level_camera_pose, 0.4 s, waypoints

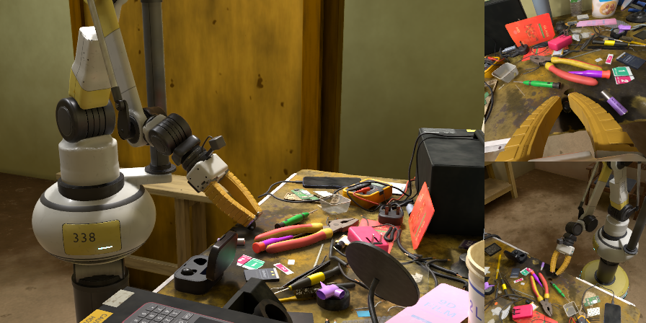R 19 504 1234, 70 65 -31, -41 0 -91, 13. Camera 1366, 0 29 96, 100 1 0
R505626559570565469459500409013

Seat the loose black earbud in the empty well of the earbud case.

R501615553570565469459500409011
